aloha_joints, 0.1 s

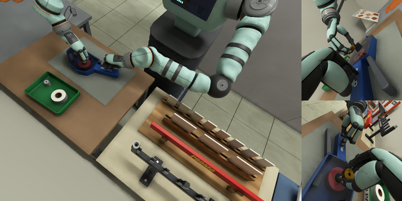R joints 71 73 -72 91 139 -63 -43, 508 -246 916, 0 0 -100, 18 98 0, 18, tips 13 25 104, 20 56 105, 5 55 105. L joints 64 23 -68 97 36 -44 52, 470 -147 890, 23 -37 -90, -48 76 -43, 0, tips 18 -37 68, 14 -43 105, 5 -37 63. Torso joints 237. Base. Camera 764 195 1483, -43 -15 -89, -57 81 14
[1.116, 0.402, -1.179, 1.696, 0.624, -0.765, 0.913, 0.00, 0.018, -0.037, 0.068, 0.014, -0.043, 0.105, 0.005, -0.037, 0.063, 1.247, 1.274, -1.253, 1.591, 2.435, -1.107, -0.747, 0.23, 0.013, 0.025, 0.104, 0.020, 0.056, 0.105, 0.005, 0.055, 0.105, 0.237, 0.000, 0.000, 0.000]

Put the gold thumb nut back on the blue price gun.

[1.115, 0.388, -1.190, 1.664, 0.621, -0.753, 0.904, 0.00, 0.018, -0.037, 0.068, 0.013, -0.047, 0.106, 0.005, -0.036, 0.062, 1.236, 1.265, -1.252, 1.578, 2.433, -1.104, -0.760, 0.05, 0.014, 0.037, 0.100, 0.019, 0.048, 0.103, 0.005, 0.049, 0.103, 0.237, 0.000, 0.000, 0.000]
